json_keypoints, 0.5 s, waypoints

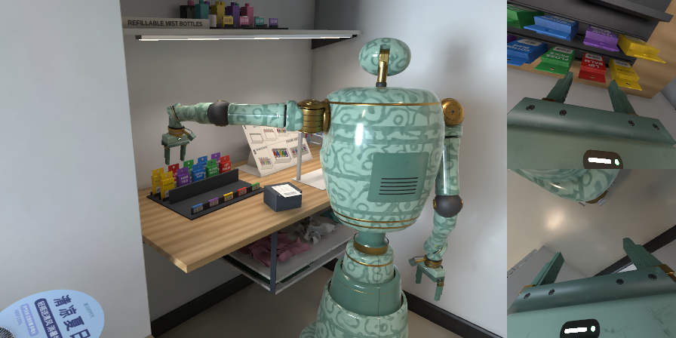R 87 -311 468, 0 0 -100, 98 18 0, 110. L 388 747 967, 11 11 -99, -65 76 1, 66. Base. Camera -1273 557 1500, 94 -8 -33, -9 -100 1
{"right": {"points": [87.5, -311.3, 587.6, 23.5, -322.8, 467.6, 151.3, -299.3, 467.5]}, "left": {"points": [374.1, 734.6, 1085.5, 359.5, 779.9, 967.2, 415.8, 714.5, 966.7]}, "base": [0.0, 0.0, 0.000]}

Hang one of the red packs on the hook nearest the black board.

{"right": {"points": [87.4, -311.4, 587.4, 23.4, -322.9, 467.5, 151.2, -299.4, 467.4]}, "left": {"points": [375.1, 739.6, 1046.7, 362.7, 786.5, 928.8, 419.7, 721.7, 928.6]}, "base": [0.0, 0.1, 0.000]}
